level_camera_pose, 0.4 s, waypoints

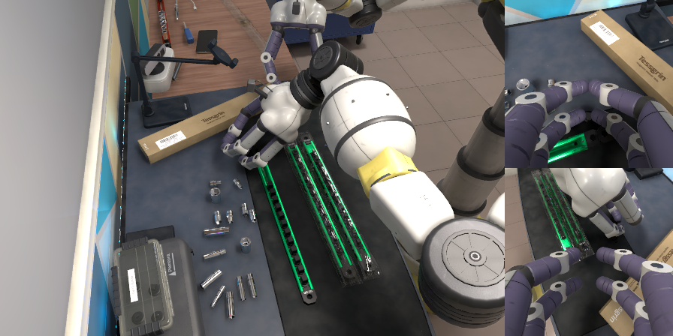R 90 659 873, -11 75 -65, -99 0 17, 26, tips 29 -26 235, 29 26 235, -29 26 235, -29 -26 235. L -55 732 711, -65 76 5, 8 0 100, 0, tips 29 11 234, 29 -12 234, -29 -18 235, -29 17 235. Camera 784, -2 75 66, 100 2 0
R523665468489575435401500517026t500500500i500500500m500500500r500500500 L486683428435576505508500600000t500500500i500500500m500500500r500500500

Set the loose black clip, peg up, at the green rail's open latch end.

R522665468489575435401500517026 L487680428t500498499i500503499m500505498r500494498
